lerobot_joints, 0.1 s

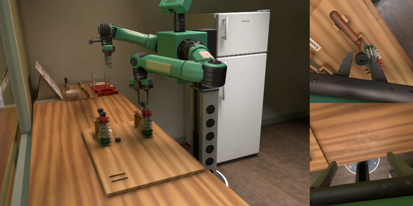R joints 107 32 -90 111 -73 94 -101, 493 -86 310, 0 0 -100, 0 -100 0, 110. L joints 67 76 -65 131 -92 97 97, 413 349 178, -2 1 -100, -68 74 2, 37. Torso joints 685. Base. Camera 768 1620 580, -30 -91 -30, -94 33 -4
{"right_j1.pos": 107.4, "right_j2.pos": 32.2, "right_j3.pos": -89.6, "right_j4.pos": 111.0, "right_j5.pos": -72.8, "right_j6.pos": 93.7, "right_j7.pos": -100.6, "right_grip.pos": 100, "left_j1.pos": 67.5, "left_j2.pos": 75.6, "left_j3.pos": -64.5, "left_j4.pos": 131.1, "left_j5.pos": -91.5, "left_j6.pos": 97.3, "left_j7.pos": 96.9, "left_grip.pos": 34, "t1.pos": 685.3, "forward.pos": 0.0, "left.pos": 0.0, "turn_left.pos": 0.0}

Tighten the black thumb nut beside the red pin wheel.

{"right_j1.pos": 107.5, "right_j2.pos": 32.2, "right_j3.pos": -89.6, "right_j4.pos": 111.0, "right_j5.pos": -72.8, "right_j6.pos": 93.7, "right_j7.pos": -100.6, "right_grip.pos": 100, "left_j1.pos": 69.5, "left_j2.pos": 75.8, "left_j3.pos": -66.7, "left_j4.pos": 131.2, "left_j5.pos": -91.4, "left_j6.pos": 96.7, "left_j7.pos": 127.1, "left_grip.pos": 34, "t1.pos": 685.1, "forward.pos": 0.0, "left.pos": 0.0, "turn_left.pos": 0.0}
